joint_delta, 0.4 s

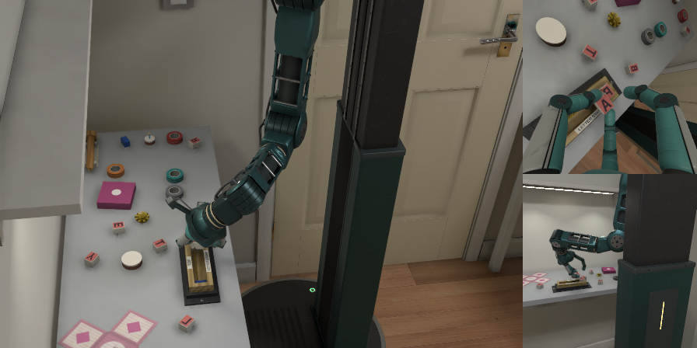R joints -60 1 95 -43 -85 -159, 324 162 88, 12 -57 -81, -90 -40 15, 37, tips 0 -23 153, 28 16 152, -21 12 153. Torso joints 796. Base. Camera 422 1397 1258, -15 -77 -62, -99 17 3

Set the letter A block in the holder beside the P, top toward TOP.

R502498498503507504485t500504498i500500500m506497498 B500500500
